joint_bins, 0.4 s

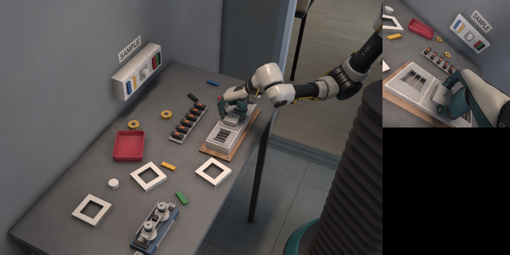R joints 1 18 107 -12 -86 54, 415 -393 67, 0 1 -100, 61 -79 0, 44, tips 15 15 124, 23 75 125, 6 75 126, -10 43 56, -22 42 50. Torso joints 440. Base. Camera 1017 541 1042, -31 -66 -68, -90 43 0

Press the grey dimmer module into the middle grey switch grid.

123 127 120 126 140 132 75 129 141 123 128 121 126 127 121 126 128 128 128 128 128 128 128 128 128 128
